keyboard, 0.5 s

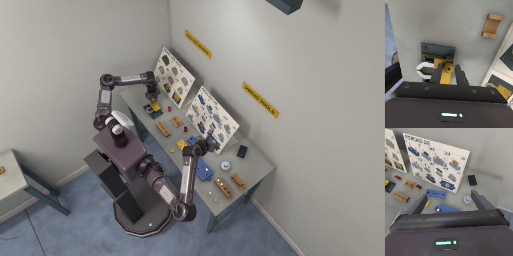R 116 1382 752, 30 73 61, 89 0 -45, 110. L -285 1676 1271, 0 100 0, 76 0 65, 32. Base. Camera 2591, 1 85 52, 100 -1 0

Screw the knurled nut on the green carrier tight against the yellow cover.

L> q59
